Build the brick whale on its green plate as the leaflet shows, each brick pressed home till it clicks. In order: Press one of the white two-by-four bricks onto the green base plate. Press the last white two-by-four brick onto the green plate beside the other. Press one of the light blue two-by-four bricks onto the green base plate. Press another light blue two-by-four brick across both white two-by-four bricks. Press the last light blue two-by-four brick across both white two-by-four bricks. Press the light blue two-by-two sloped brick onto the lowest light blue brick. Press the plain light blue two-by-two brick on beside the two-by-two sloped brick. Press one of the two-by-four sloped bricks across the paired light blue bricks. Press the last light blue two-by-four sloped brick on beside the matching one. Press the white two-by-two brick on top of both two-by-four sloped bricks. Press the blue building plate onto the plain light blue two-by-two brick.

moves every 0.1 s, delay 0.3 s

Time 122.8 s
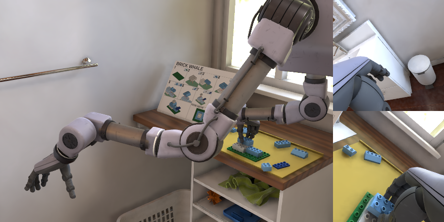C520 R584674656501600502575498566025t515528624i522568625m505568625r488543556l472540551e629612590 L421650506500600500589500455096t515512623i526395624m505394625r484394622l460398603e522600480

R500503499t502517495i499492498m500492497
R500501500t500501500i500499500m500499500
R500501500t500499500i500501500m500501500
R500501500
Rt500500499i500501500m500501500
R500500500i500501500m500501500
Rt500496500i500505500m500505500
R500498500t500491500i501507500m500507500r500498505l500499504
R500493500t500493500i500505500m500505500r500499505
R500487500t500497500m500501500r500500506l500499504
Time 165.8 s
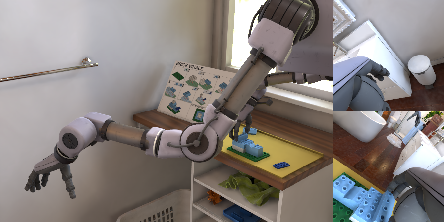C520 R579670657501600499423501436058t514512624i524584625m505584625r488542556l472539551e657588635 L421650506500600500589500455096t515512623i526395624m505394625r484394622l460398603e522600480

R501503500t502518498i499491500m500491499
R500501500t500501500i500499500m500499500
Rt500499500i500501500m500501500
R500501500
Rt500500499i500501500m500501500
Rt500499500i500501500m500501500
R500500500t500496500i500505500m500505500
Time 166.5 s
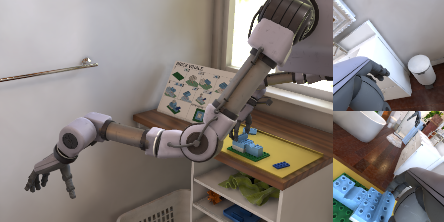C520 R579670657501600499423501437062t514509624i524586625m505586625r488542556l472539551e657588635 L421650506500600500589500455096t515512623i526395624m505394625r484394622l460398603e522600480

R500498500t501490500i501508500m500508500r500498505l500499504
R500491500t501493500i501506500m500506500r500499505
R500484500t501497500i500502500m500502500r500499505l500499505
R499484499i500498500m500499500r500499505l500499505
R495488496t500502500m500498500r500499505
R488493490500500501500
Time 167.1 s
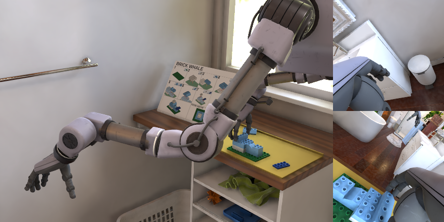C520 R579668657501600500423501436077t515501624i525593625m505593625r488541561l473539554e659585637 L421650506500600500589500455096t515512623i526395624m505394625r484394622l460398603e522600480

R482497485i500499500l500500501
R480500484500499501500l500500501
R482503486
R490505492
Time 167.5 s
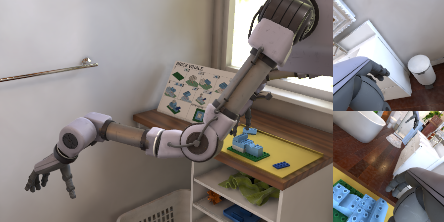C520 R576663654501600500423500436074t515503624i525591625m505592625r489540566l473538559e659586636 L421650506500600500589500455096t515512623i526395624m505394625r484394622l460398603e522600480

R497508496
R502510498
R503512497
R504514497t501500501
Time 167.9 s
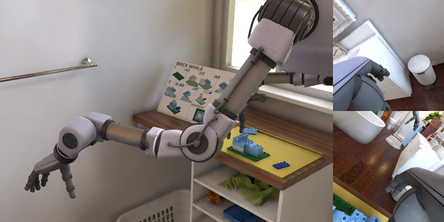C520 R570665649500600500423500436073t515503624i525591625m505591625r489540566l473538560e655593630 L421650506500600500589500455096t515512623i526395624m505394625r484394622l460398603e522600480

R504516496t500500501
R504516495
hold
hold
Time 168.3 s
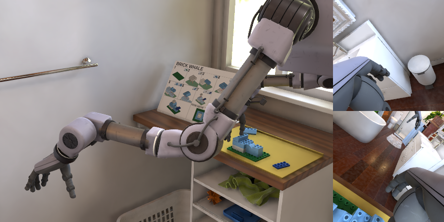C520 R571667649501600501423502436074t514502624i525591625m505591625r489540566l473538560e654594628 L421650506500600500589500455096t515512623i526395624m505394625r484394622l460398603e522600480

R506514497497500503500
Rt503502502
Rt503503502
R505512497
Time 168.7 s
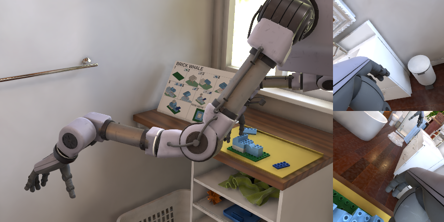C520 R570668648503600503423504436075t513501624i525591625m505591625r489540566l473538560e654595627 L421650506500600500589500455096t515512623i526395624m505394625r484394622l460398603e522600480

R503504499
R501494501t503501501i500501500m500501500
R501488502497501503500
R502486505498503502500t503499500
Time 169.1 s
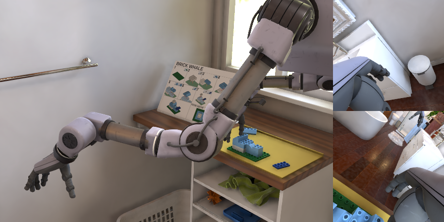C520 R571667649502600503423504436073t513503625i525591625m505591625r489540566l473538560e654595628 L421650506500600500589500455096t515512623i526395624m505394625r484394622l460398603e522600480

R507490513499507502500t500498499i500501500
R513494523499512501500t498498499
R522498536499519500500
R527500546500524500500
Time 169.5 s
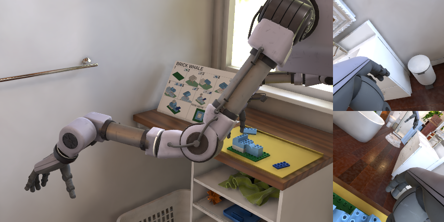C520 R572662651500600501420501440075t517502625i525592625m505592625r489540566l473538560e658589634 L421650506500600500589500455096t515512623i526395624m505394625r484394622l460398603e522600480

R530500551500527501500
R531501553500529501500
R531505553501529500500
R531510554501529500500
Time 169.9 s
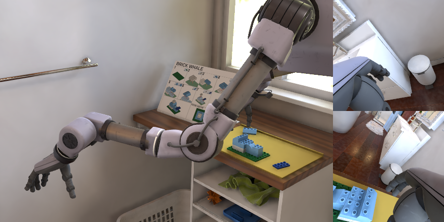C520 R582662670500600500405500469076t515501625i525592625m505592625r489540566l473538560e664572646 L421650506500600500589500455096t515512623i526395624m505394625r484394622l460398603e522600480

R528519548500526500500
R524526542500523500500
R516525528501516500500
R509517515501509499500
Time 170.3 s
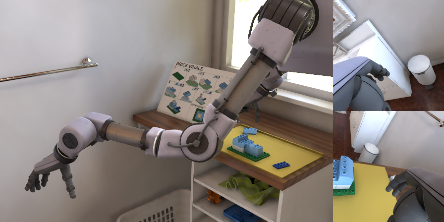C520 R594666693500600500401500510076t515501625i525592625m505592625r489540566l473538560e664567649 L421650506500600500589500455096t515512623i526395624m505394625r484394622l460398603e522600480

R504509507
R501504502500501500500
hold
hold
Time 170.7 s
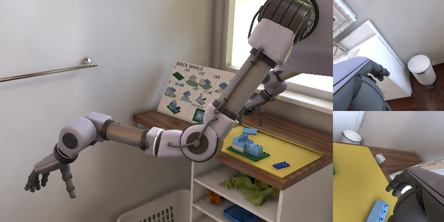C520 R598673702500600500404500527076t515501625i525592625m505592625r489540566l473538560e660576645 L421650506500600500589500455096t515512623i526395624m505394625r484394622l460398603e522600480

R500506499
R500512499t500501500i500498500m500498500
R500517499500501500500t500504500i499495500m500495500
R500518500t500504500m500495500
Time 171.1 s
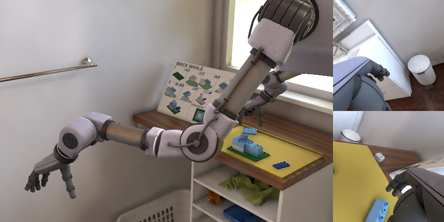C520 R598674702500600500404500527076t515501625i525592625m505592625r489540566l473538560e660577645 L421650506500600500589500455096t515512623i526395624m505394625r484394622l460398603e522600480

R500515500t500504500i499495500m500495500
R500509499t500504500i500495500m500495500
R500503500t500504500i500495500m500495500
Rt500504500i500495500m500495500
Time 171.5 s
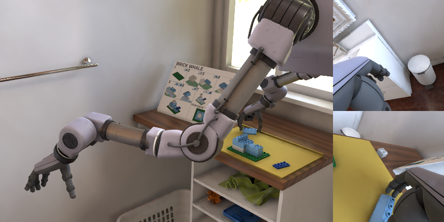C520 R598681701500600500404500528067t515505625i524587625m505587625r489540566l473538560e655583642 L421650506500600500589500455096t515512623i526395624m505394625r484394622l460398603e522600480

Rt500499500i500499500m500500501
R500499499500499500500t500512500i500495500m500495500r500500499l500500499
R499493494500496500500t501525497i499489499m500489498r500500497l500500497
R496484487501493500500t502535494i499484498m500484496
R492470475501486500500i499483498r500500497
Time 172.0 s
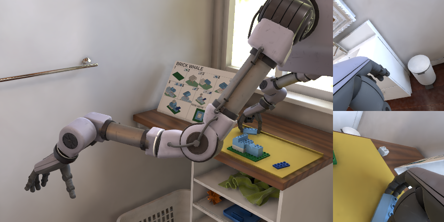C520 R598682701500600500404500527062t515506624i524583625m505584626r489540566l473538560e655583642 L421650506500600500589500455096t515512623i526395624m505394625r484394622l460398603e522600480

R489460462500479500500t503534493i498481497m500481495r500500497l500500498
R485460451499472500500l500500498
R482470444499468500500r500500497l500500498
R481482440499467500500r500501497l500500498
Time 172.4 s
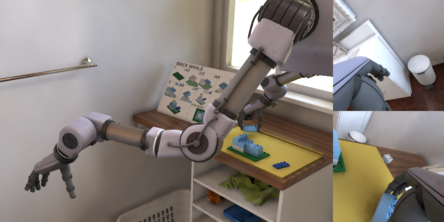C520 R596673693500600501401500512058t514510625i524582625m505583625r489540563l473538557e664571646 L421650506500600500589500455096t515512623i526395624m505394625r484394622l460398603e522600480

R482492440499467500500
R484499447499471500500t504535493m500482496r500501497l500501498
R485500455499475500500
R489503469499482500500
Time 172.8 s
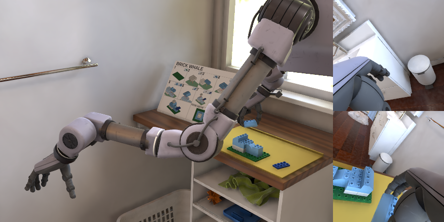C520 R590662669500600501406500467058t514510625i524582625m505582625r488541559l473538554e667562649 L421650506500600500589500455096t515512623i526395624m505394625r484394622l460398603e522600480

R494505482499489500500r500501499l500501499
R497504491499495500500
hold
Rr500501500l500501499
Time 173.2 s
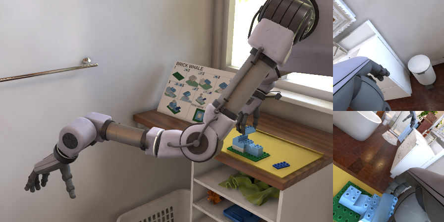C520 R586662652500600501421500438058t514510625i524582625m505582625r488541556l473539552e667574641 L421650506500600500589500455096t515512623i526395624m505394625r484394622l460398603e522600480

R501500501500500500500
R500501500
R500504500500501500500
R500508499
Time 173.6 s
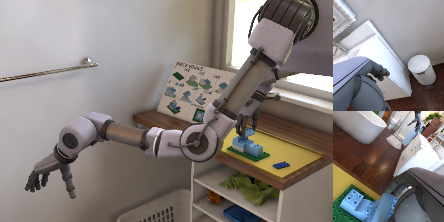C520 R585663651500600500423500436058t514510625i524582625m505582625r488543556l472540551e667575641 L421650506500600500589500455096t515512623i526395624m505394625r484394622l460398603e522600480

R500512499500501500500
R499513500
R498511501
R497507500
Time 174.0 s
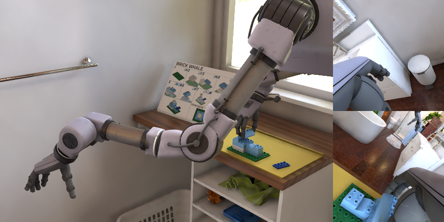C520 R585666651500600500422500437058t514510625i524582625m505582625r488543556l472540551e666579638 L421650506500600500589500455096t515512623i526395624m505394625r484394622l460398603e522600480

R498504500
R499503499
hold
R500502500
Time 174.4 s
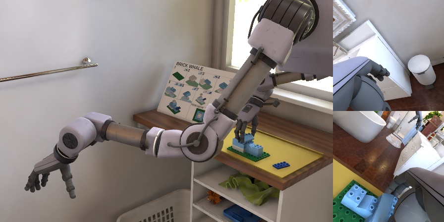C520 R584670651500600500422500437058t514510625i524582625m505582625r488543556l472540551e664583635 L421650506500600500589500455096t515512623i526395624m505394625r484394622l460398603e522600480

R500504499
R501505499
hold
hold
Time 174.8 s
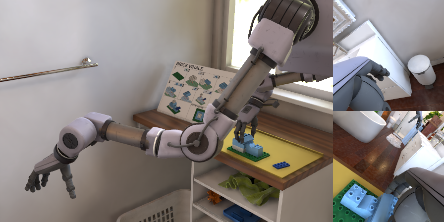C520 R584670651500600500422500437058t515509625i524582625m505582625r488543556l472540551e664584634 L421650506500600500589500455096t515512623i526395624m505394625r484394622l460398603e522600480

R500501499
R500498500
R500498500t505535493
R500498500
hold
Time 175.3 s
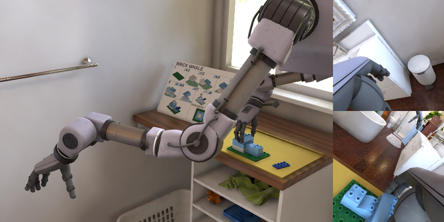C520 R584670651500600500422500437058t515509625i524582625m505582625r488543556l472540551e664583634 L421650506500600500589500455096t515512623i526395624m505394625r484394622l460398603e522600480

hold
hold
R500500500501499500500
R500501501501498500500
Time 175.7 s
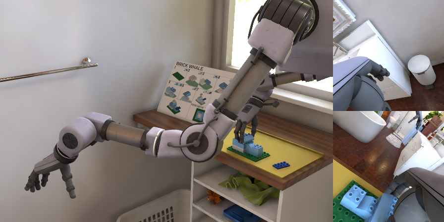C520 R584669651500600500422500437058t516509625i524582625m505581625r488543556l472540551e664583635 L421650506500600500589500455096t515512623i526395624m505394625r484394622l460398603e522600480

R499502500t502535493i499482498
R499502499
R500501500
hold
R500500500
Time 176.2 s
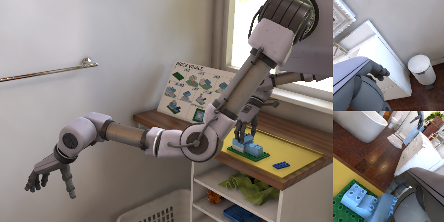C520 R584670651500600501423500436058t516509625i524582625m505582625r488543556l472540551e664584634 L421650506500600500589500455096t515512623i526395624m505394625r484394622l460398603e522600480

R499501499
R500501499
R501501500
hold
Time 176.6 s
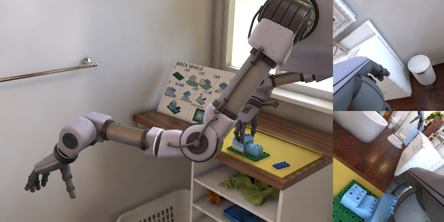C520 R584670651500600501423501436058t516509625i524582625m505582625r488543556l472540551e664584634 L421650506500600500589500455096t515512623i526395624m505394625r484394622l460398603e522600480

R500502500
R500503499
R501504499
hold
R501504499t502535493
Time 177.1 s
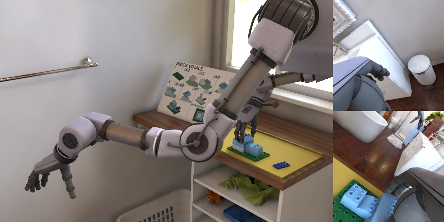C520 R584670651500600501423500436058t516509625i524582625m505582625r488543556l472540551e663584634 L421650506500600500589500455096t515512623i526395624m505394625r484394622l460398603e522600480

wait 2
R500502500t501518498i499491499m500491498
R500501500t501500500i500499500m500499500
Rt500499500i500501500m500501500
hold
R501500500t500501500i500501500m500501500
Rt500499500i500501500m500501500
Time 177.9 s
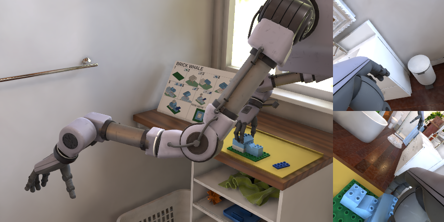C520 R584670650500600501423500436060t516507624i524582625m505582625r488543556l472540551e663584634 L421650506500600500589500455096t515512623i526395624m505394625r484394622l460398603e522600480

Rt500496500i500505500m500505500
R500498500t500494500i501509500m500509500r500498504l500499504
R500491500t500496500i501507500m500507500r500497506l501498505
R500485500t500499500i500503500m500503500r500497507l501498506
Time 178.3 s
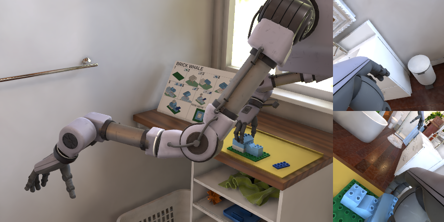C520 R584670651500600501423500436065t515506624i524585625m505585625r488543556l472540551e664584634 L421650506500600500589500455096t515512623i526395624m505394625r484394622l460398603e522600480

R499485499i500499500r500499506l500499504
R495488497l500499503
R488493492l500500502
R482497488r500500501
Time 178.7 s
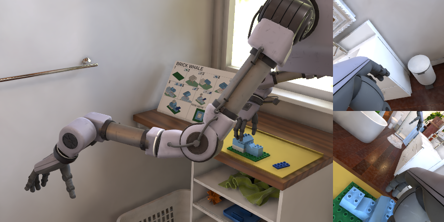C520 R584665650500600501423501436075t515502624i525591625m505592625r489540563l473538557e666579637 L421650506500600500589500455096t515512623i526395624m505394625r484394622l460398603e522600480

R479500486499501500500
R482502487
R490505493
R497508497
